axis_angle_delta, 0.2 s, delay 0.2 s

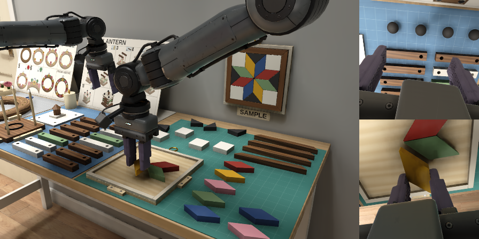R 66 -163 857, 0 0 -100, -2 -100 0, 32. L 326 186 940, 16 -2 -99, -11 -99 0, 94. Base. Camera -453 -603 1219, 80 49 -35, 52 -85 -1

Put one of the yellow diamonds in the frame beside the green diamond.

right position: 0.0 0.0 -1.2; rotation: -0.71 0.24 0.66 0.1; gripper: 2.2
